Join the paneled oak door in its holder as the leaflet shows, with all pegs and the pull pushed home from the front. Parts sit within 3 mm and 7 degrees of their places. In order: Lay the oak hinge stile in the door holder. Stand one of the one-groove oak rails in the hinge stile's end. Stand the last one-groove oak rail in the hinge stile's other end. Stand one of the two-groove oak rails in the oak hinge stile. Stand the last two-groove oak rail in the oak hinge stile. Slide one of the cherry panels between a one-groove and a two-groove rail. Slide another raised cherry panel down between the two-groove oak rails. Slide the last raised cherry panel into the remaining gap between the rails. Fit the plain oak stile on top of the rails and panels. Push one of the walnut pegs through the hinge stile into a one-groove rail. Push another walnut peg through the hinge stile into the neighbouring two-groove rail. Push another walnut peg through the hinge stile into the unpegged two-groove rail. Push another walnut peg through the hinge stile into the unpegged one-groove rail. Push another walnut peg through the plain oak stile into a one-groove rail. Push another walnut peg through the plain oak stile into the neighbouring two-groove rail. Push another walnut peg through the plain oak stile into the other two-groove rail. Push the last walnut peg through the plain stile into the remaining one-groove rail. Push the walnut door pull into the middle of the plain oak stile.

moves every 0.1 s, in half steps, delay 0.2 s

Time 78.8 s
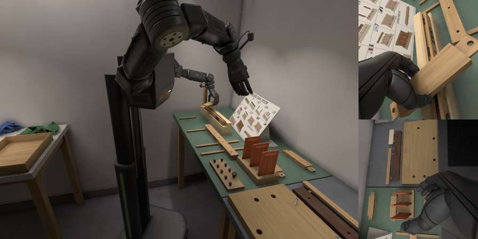C523 R567539431560563550496565424063t513501604i518577606m503577606r490577602l477578590e491491372 L567620618490598518437479575038t513486604i518436605m504435605r489435602l477437592e493553601

hold
hold
hold
hold
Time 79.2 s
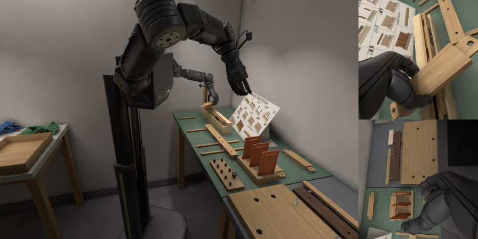C523 R567539431560563550496565424063t513501604i518577606m503577606r490577602l477578590e491491373 L567620618490598518437480575038t513486604i518436605m504435605r489435602l477437592e493553601

hold
L491492478494504498500
L487490458490510497500r501507498l499501500
L479486427479520494500
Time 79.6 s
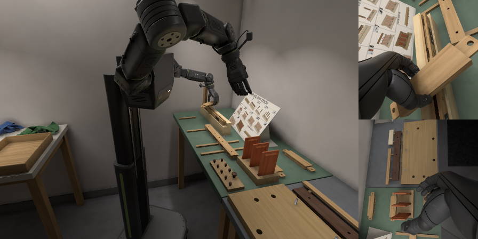C523 R567539431560563550496565424063t513501604i518577606m503577606r490577602l477578590e491491373 L567619617490598518437480575038t513486604i518436605m504435605r489435602l477437592e493553601

L474484404472528494500
L470480386466532492500
L466478378463534493500r501506499l500502500
L466478375460534493500
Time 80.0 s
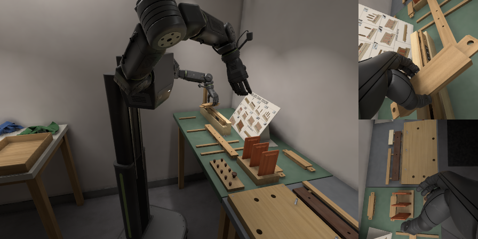C523 R567539431560563550496565424063t513501604i518577606m503577606r490577602l477578590e491491373 L564617603495600506447492585038t512486604i518436605m504435605r489434602l476438592e487556601

L466478375460534493500
L469478375460534493500l500499500e485508496
L467478376460534493500e491504498
L468480379463534493500e497506498
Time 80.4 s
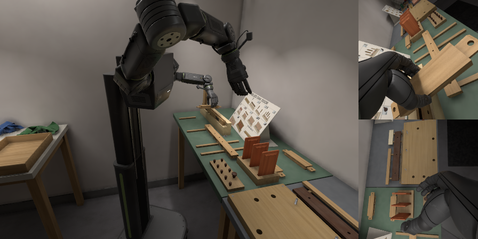C523 R567539431560563550496565424063t513501604i518577606m503577606r490577602l477578590e491491373 L559614582498599486465513593038t512486604i518436605m504435605r490434602l476439592e483560599

L468480382463532493500e501512496
L469474387462528491500e504504498
L468466396459524492500m500510497l501501500e502508497
L468454409454518491500e490516493
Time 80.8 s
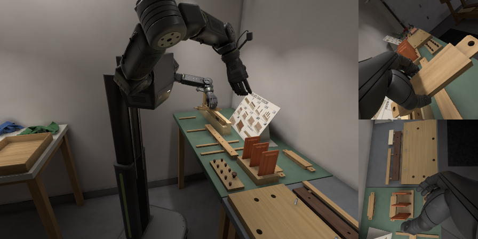C523 R567539431560563550496565424063t513501604i518577606m503577606r490577602l477578590e491491373 L554611563498594467483533593038t512486604i518436605m504435605r490434602l477439592e482561599

L466442422450512490500e477528488
L466432432448508489500e474520491
L465428437447504491500e473518490
L467428438447504491500
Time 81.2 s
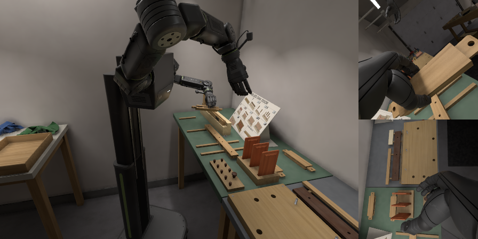C523 R567539431560563550496565424063t513501604i518577606m503577606r490577602l477578590e491491373 L550602548499583444493556582038t512486604i518436605m504435605r490434602l477439592e480563598

L468430436449504492500
L468430436449504492500t503466488r500507499
L469430437450504490500
L468430436447504491500
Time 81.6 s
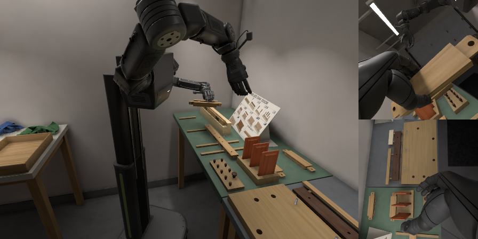C523 R567539431560563550496565424063t513501604i518577606m503577606r490577602l477578590e491491373 L545590537502563423498577563038t512486604i518436605m504435605r490434602l477439592e475568595

L468430439447502491500
L472434444449500492500
L477438453450498493500
L491446476452490497500
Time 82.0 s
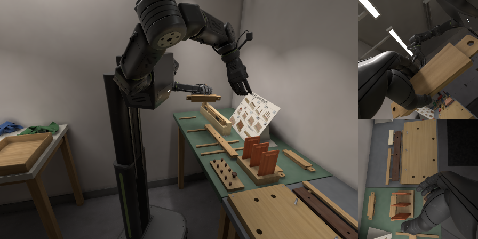C523 R567539431560563550496565424063t513501604i518577606m503577606r490577602l477578590e491491373 L540578527504539408503592539038t512486604i518436605m504435605r490434602l477440592e471576590

L504454501454482501500
L516462519456476505500
L521466528458474506500
L522468531460472507500
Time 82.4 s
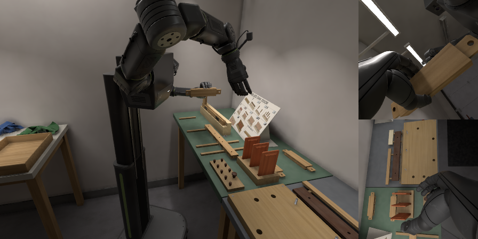C523 R567539431560563550496565424063t513501604i518577606m503577606r490577602l477578590e491491373 L541570525511514402502599514038t512486604i518436605m504435605r490434602l477440592e467583583

L521470528461472509500t504465488l500499500
L521470528461472509500
L521468528460472507500
L523468530460472507500
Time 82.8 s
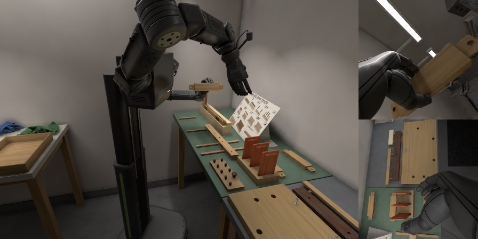C523 R567539431560563550496565424063t513501604i518577606m503577606r490577602l477578590e491491373 L545564530527492404497600491038t513486604i518436605m504435605r490434602l477440592e463589576

L523466530458472506500
L523466530458472509500
L523466530457470508500
L524466528458470509500
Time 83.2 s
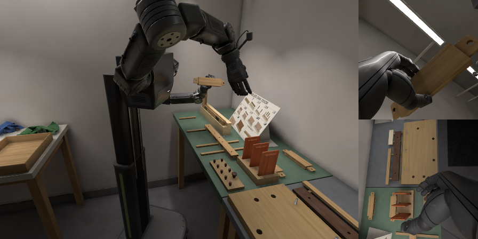C523 R567539431560563550496565424063t513501604i518577606m503577606r490577602l477578590e491491373 L550558535542472414496595468038t513486604i518436605m504435605r490435602l477439592e460594567

L524468528458470509500
L524476528460472510500e498524446
L523488530460472513500e494516461
L521514528463474520500e483504475
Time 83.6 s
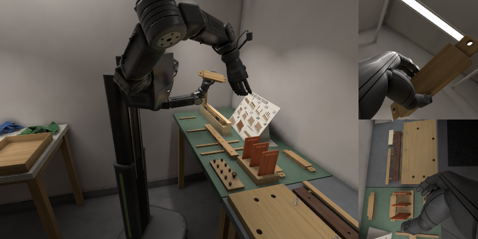C523 R567539430560563550496565424063t513501604i518577606m503577606r490577602l477578590e491491373 L555553541557457430499584446038t513486604i518436605m504435605r490435602l477439592e459600556

L521540528464478528500e476500479
L520558527466480532500e472494481
L520566527468482536500e473494483
L521568526468482536500e476496482
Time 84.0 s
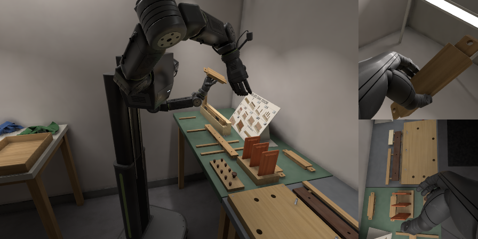C523 R567539431560563550496565424063t513501604i518577606m503577606r490577602l477578590e491491373 L560557546571452448497571430038t513486604i518436605m504435605r490435602l477439592e456600552

L521570526468482536500e480498480
L523570527468482536500e485500476
L523570527468482536500e490504473
L520566527469482535500e492506467
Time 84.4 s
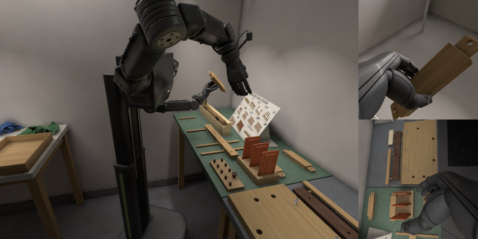C523 R567539430560562550496565424063t513501604i518577606m503577606r490577602l477578590e491491373 L564569551585460464491556417038t513486604i518436605m504435605r490435602l477439592e453600549

L519564524469482535500e497510460
L521564526469482535500e501512456
L523566527468482536500e507514453
L521566528468482536500e512514454
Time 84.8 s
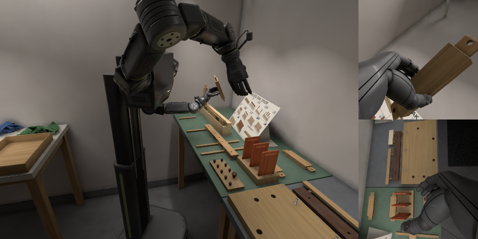C523 R567539431560563550496565424063t513501604i518577606m503577606r490577602l477578590e491491373 L568580556594473480491538408038t513486604i518436605m504435605r490435602l477439592e452601544

L521566528468482536500t502466488l500501500e514514461
L521566528468482536500e521514478
L523568527469482535500e525510503
L523570522473486530500e528506533
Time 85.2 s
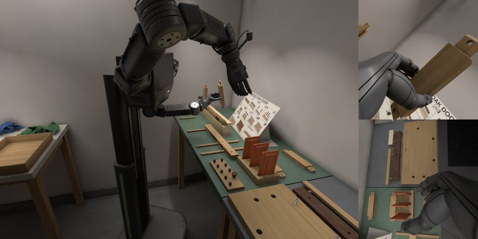C523 R567539430560562550496565424063t513501604i518577606m503577606r490577602l477578590e491491373 L572592561599490493495520402038t513486604i518436605m504435605r490435602l477439592e454603538

L521566518479488524500e529502551
L515548514e522500544
L507526508494496508500
L500508503
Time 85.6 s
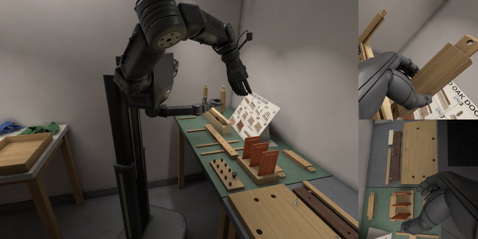C523 R567539430560562550496565424063t513501604i518577606m503577606r490577602l477578590e491491373 L576603565600503501501506400038t513486604i518436605m504435605r490435602l477439592e459604544

L497500500499500502500
hold
hold
hold
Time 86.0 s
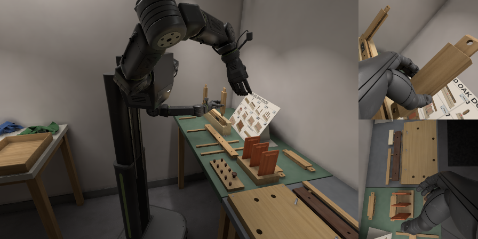C523 R567539430560562550496565424063t513501604i518577606m503577606r490577602l477578590e491491373 L576604565600505501501505400038t513486604i518436605m504435605r490435602l477439592e459604545

L502510501e505500506
L503518502e508500513
L503518502e508500513
L502510501
hold
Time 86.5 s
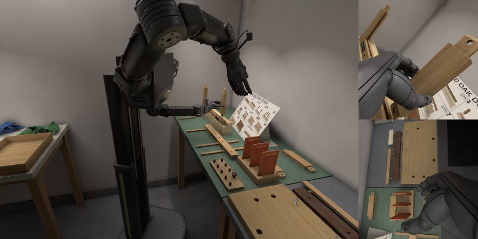C523 R567539430560562550496565424063t513501604i518577606m503577606r490577602l477578590e491491373 L577606565600505501501505400038t513486604i518436605m504435605r490435602l477439592e460604546

hold
Lt501466488l501500500
hold
L498498499500498500500
L498500499497494500500e507502500
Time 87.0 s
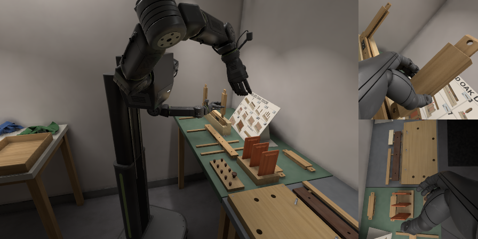C523 R567539430560562550496565424063t513501604i518577606m503577606r490577602l477578590e491491373 L577607565600505501501505400038t513486604i518436605m504435605r490435602l477439592e460604547

L500504497497490500500e513504500
L500506497496486502500e517506500
L500506497497488500500e518506503
L498508499497492500500e514502508
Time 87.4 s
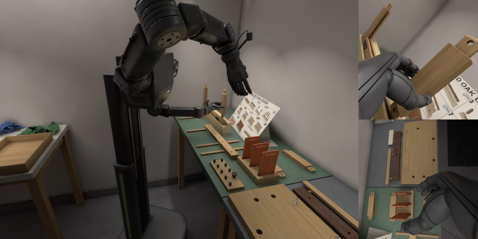C523 R567539430560562550496565424063t513501604i518577606m503577606r490577602l477578590e491491373 L577608565600505505504504400038t513486604i518436605m504435605r490434602l478439592e462604547

L499510502e511498516
L499512502500498500500e509496522
L497512500e509496524
L497512500e508494523
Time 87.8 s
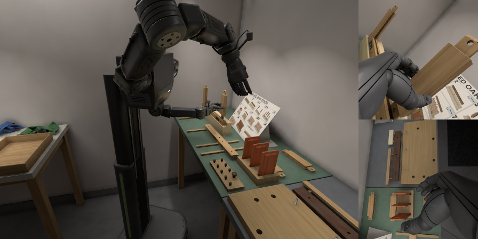C523 R567539430560562550496565424063t513501604i518577606m503577606r490577602l477578590e491491373 L578609565599506509509503400038t513486604i518436605m504435605r490434602l478439592e464604549

L497512500e507496518
L497512500e506498512
L497512500
L498512499
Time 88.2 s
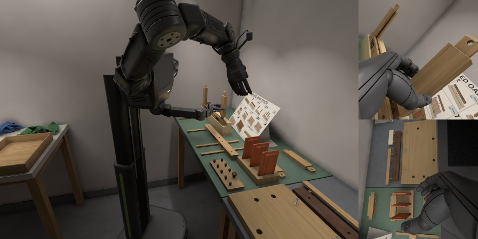C523 R567539431560562550496565424063t513501604i518577606m503577606r490577602l477578590e491491373 L577612565599506510510503401038t513486604i518436605m504435605r490434602l478439592e465604552

L498512499l499500500
L498512499
L497512500
L497512500
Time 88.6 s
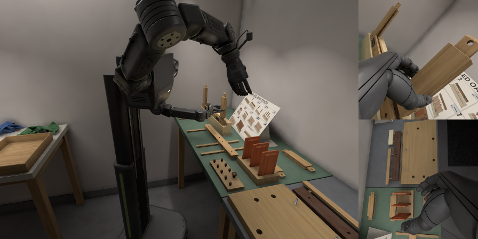C523 R567539431560563550496565424063t513501604i518577606m503577606r490577602l477578590e491491373 L578614565599506510510503401038t513486604i518436605m504435605r490434602l477439592e465604552

L497514500
L497514500
L497514500
L497512500
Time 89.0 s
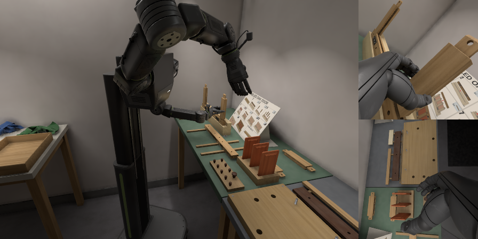C523 R567539431560563550496565424063t513501604i518577606m503577606r490577602l477578590e491491373 L577616565599506510510503401038t513486604i518436605m504435605r490434602l477439592e465604552

L497510500
hold
hold
hold
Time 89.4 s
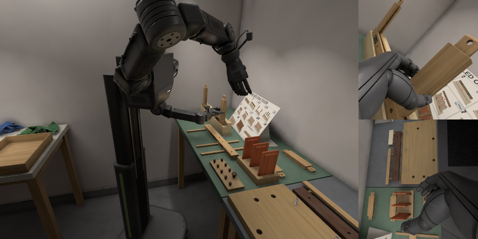C523 R567539430560562550496565424063t513501604i518577606m503577606r490577602l477578590e491491373 L577618565599505510510503401038t514486604i518436605m504435605r490435602l477439592e466604551

hold
Lt500482497i499509499m500505499r500503500
L497502500t499500500i500501500m500501500r499500500
L497498500t500501500i500499500m500499500r500499500l500499500
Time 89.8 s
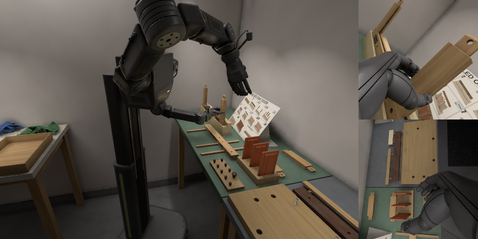C523 R567539430560562550496565424063t513501604i518577606m503577606r490577602l477578590e491491373 L577618565599505510510504401038t514486604i518436605m504435605r490434602l477439592e466604551

L500496500t499501500i500499500m500498500r500498500l500498500
Lt499501500i500498500m500497500r500498500l500497500
Lt500502500i500498500m500497500r500497500l500496500
Lt499509499i500491500m500492500r500492500l500488500
L494498501t499511500i499486500m499489500r500489500l500486499
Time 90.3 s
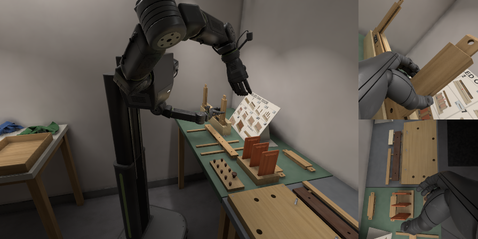C523 R567539431560563550496565424063t513501604i518577606m503577606r490577602l477578590e491491373 L578618565599506510510503401044t514489604i518433605m504432605r489432602l477437592e466604551

L487498500t499508500i499490500m499492500r500492500
L477496498i500497500m499497500r500497500
L459494495i500502500
L446490489503502500500l500499500e457478518
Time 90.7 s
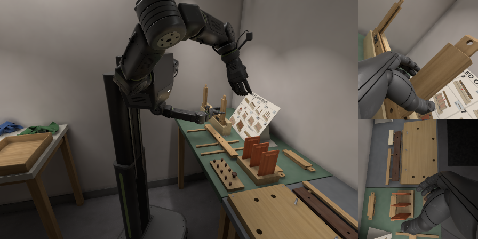C523 R567539430560563550496565424063t513501604i518577606m503577606r490577602l477578590e491491373 L576617565599506510510503401064t513499604i518421605m504422605r489422602l477422591e464604551

L446470472510508497500t500499500e455472527
L455450454518516496500i500501500
L469426435526524495500
L480410420531530495500
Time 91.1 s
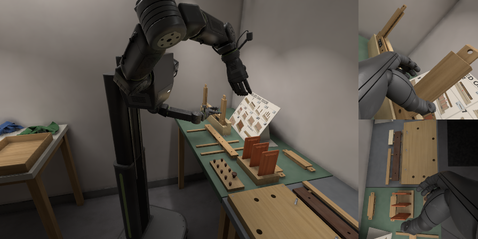C523 R567539430560562550496565424063t513501604i518577606m503577606r490577602l477578590e491491373 L569615562600505508507506400063t513498604i518423605m503423606r489422602l477422591e457600554

L486400412535534493500
L488398409536536492500
L491398408536536492500
L501398408536536492500
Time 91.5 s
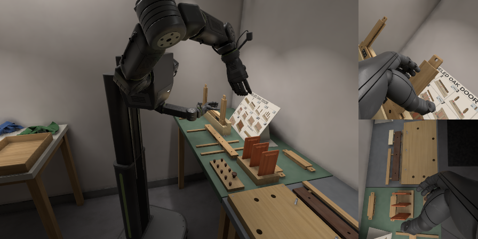C523 R567539430560562550496565424063t513501604i518577606m503577606r490577602l477578590e491491373 L566601549600503492492523403062t513498604i518423605m503423606r489422602l477422591e453596559

L520404406535534493500e540504527
L540408405532532494500e566520519
L553414405530530493500
L559418407528530493500
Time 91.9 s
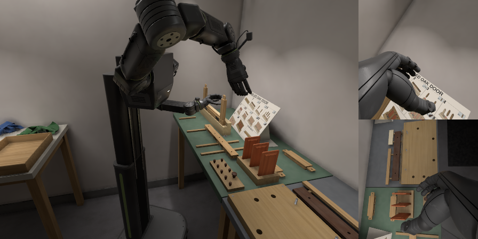C523 R567539430560562550496565424063t513501604i518577606m503577606r490577602l477578590e491491373 L568583531596504472473543414062t513498604i518423605m503423606r489422602l477422591e458596563

L562418407529530494500
L565416406529530494500
L565414406529530494500
L564416408529528494500
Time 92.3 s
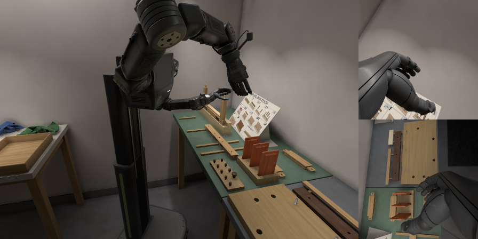C523 R567539430560563550496565424063t513501604i518577606m503577606r490577602l477578590e491491373 L578570516591507458462557427062t513498604i518423605m503423606r489422602l477422591e474601563

L554428421526524495500
L542442437521520496500
L523464462
L509480482
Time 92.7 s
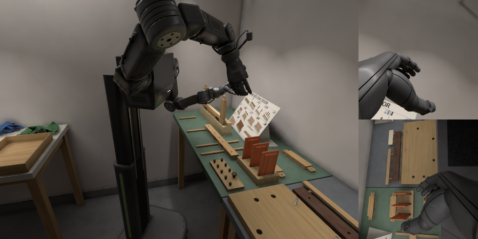C523 R567539430560563550496565424063t513501604i518577606m503577606r490577602l477578590e491491373 L587559503585511448455567440062t513498604i518423605m503423606r489422602l477422591e496601563

hold
hold
hold
L500498500
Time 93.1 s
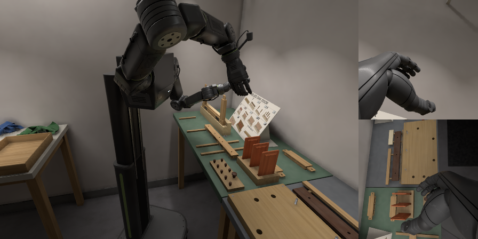C523 R567539431560562550496565424063t513501604i518577606m503577606r490577602l477578590e491491373 L589556499583512445454569444062t513498604i518423605m503423606r489422602l477422591e500600563

B502502503
B509508514
B518516528
B526525543
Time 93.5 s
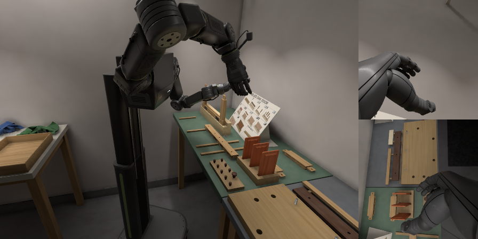C523 R567539431560562550496565424063t513501604i518577606m503577606r490577602l477578590e495491374 L590556500583512446454569444062t513498604i518423605m503423606r489422602l477422591e501600565

B533533555
B539540565
B543543571
B545545575
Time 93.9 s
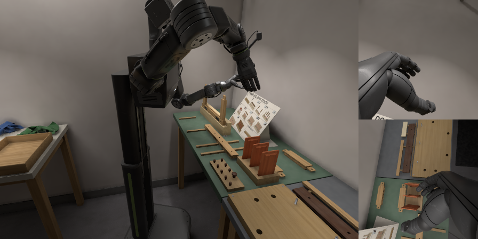C523 R588539455553562558507565424063t513501604i518577606m503577606r490577602l477578590e527491391 L600556526590512458462569439062t513498604i518423605m503423606r489422602l477422591e504600580

B545545575
B542543570
B538538563
B532532553
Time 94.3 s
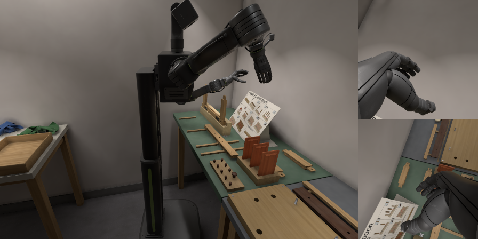C523 R614539498539563568523565427063t513501604i518577606m503577606r490577602l477578590e567491422 L611556571597512478476569432062t513498604i518423605m503423606r489422602l477422591e504600602

B525524541
B516515526
B507506512
hold
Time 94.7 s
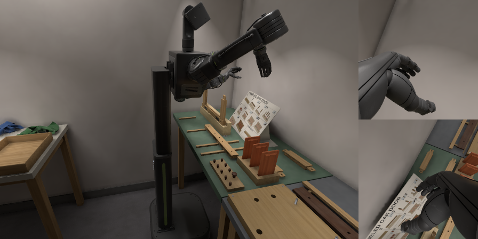C523 R625539531529563572533564431063t513501604i518577606m503577606r490577602l477578590e586491443 L611557602599512492486569429062t513498604i518423605m503423606r489422602l477422591e501600615

hold
hold
hold
hold
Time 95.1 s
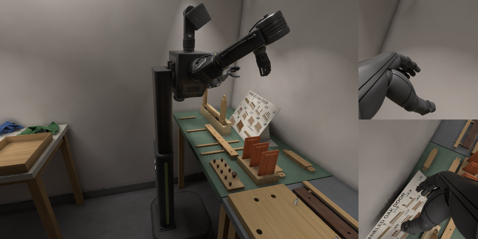C523 R624539531528562573534565432063t513501604i518577606m503577606r490577602l477578590e587491444 L610556602599512493487569429062t513498604i518423605m503423606r489422602l477422591e501600615

hold
hold
hold
R501510488497494498500
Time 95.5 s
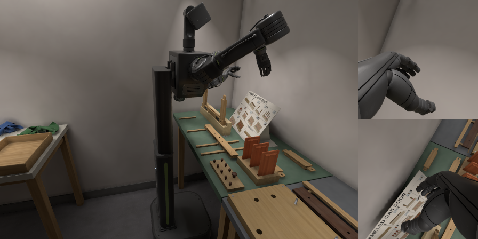C523 R625539533528563573534565431063t513501604i518577606m503577606r490577602l477578590e587491445 L611556604599512493487569429062t513498604i518423605m503423606r489422602l477422591e502600615

R510526483492488497500
R524552471486478495500
R534574458482470491500
R539586447478464489500
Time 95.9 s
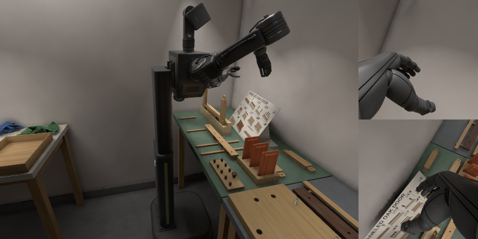C523 R626542531526564572537563431063t513501604i518577606m503577606r490577602l477578590e588493443 L611556603599512493487569429062t513498604i518423605m503423606r489422602l477422591e502600615

R539590444476462489500
R539592441474460488500e509544472
R540594443474460488500e506542475
R541594445475460487500e507542478
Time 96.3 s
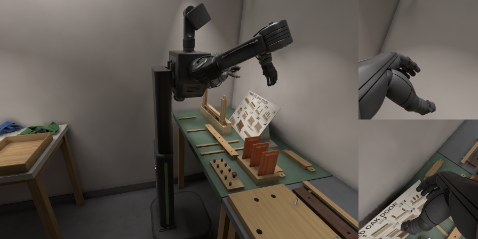C523 R632556523515571568554552434063t513501604i518577606m503577606r490577602l477578590e590501437 L611556603599512493487569429062t513498604i518423605m503423606r489422602l477422591e502600615

R539594447476460489500e508546479
R541592445476460489500e509560474
R542594444474460488500e510564477
R542594444475460487500e508572476
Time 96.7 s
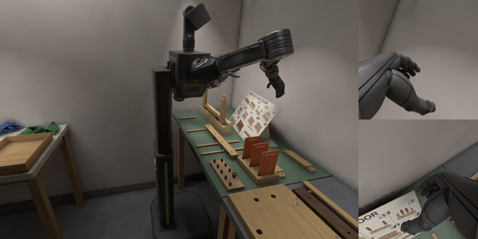C523 R639571514505580560572539442063t513501604i518577606m503577606r490577602l477578590e591508433 L611556603599512493487569429062t513498604i518423605m503423606r489422602l477422591e502600615

R541592445475460487500e506562482
R541594445475460487500e505566484
R541596445475460487500e506566489
R541594445475460487500
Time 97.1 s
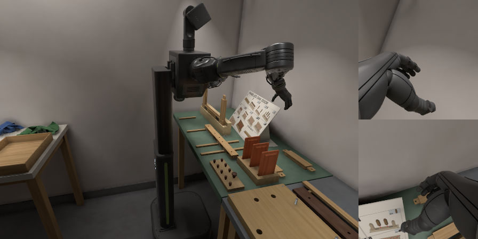C523 R647589503497588547587525458063t513501604i518577606m503577606r490577602l477578590e592519430 L611556603599512493487569429062t513498604i518423605m503423606r489422602l477422591e502600615

R539592447475462487500e505556496
R539592447475462487500e508552503
R541594445474460488500e510554507
R539594447474460488500e507552510
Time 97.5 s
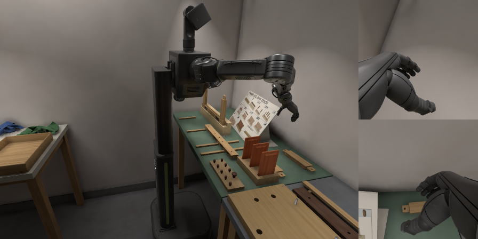C523 R653603495494594535595515474063t513501604i518577606m503577606r490577602l477578590e593529429 L611556603599512493487569429062t513498604i518423605m503423606r489422602l477422591e501600615

R539592447477460488500e509552514
R539594447477460488500e513550520 Le503500500
R539594447475460487500e512554524
R539594447475460487500e513558530
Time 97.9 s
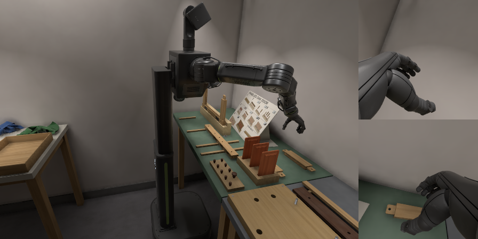C523 R660619486494598520600507495063t513501604i518577606m503577606r490577602l477578590e594537431 L611556603599512493487569429062t513498604i518423605m503423606r489422602l477422591e501600615

R537590450477464488500
R530586460481470488500
R521580471486478492500
R512564484492486494500e506556529
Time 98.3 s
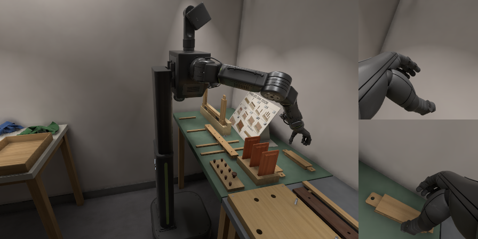C523 R666635477497600505599502517063t513501604i518577606m503577606r490577602l477578590e597545436 L611556603599512493487569429062t513498604i518423605m503423606r489422602l477422591e501600615

R508544493
R501524498
R500510500
hold
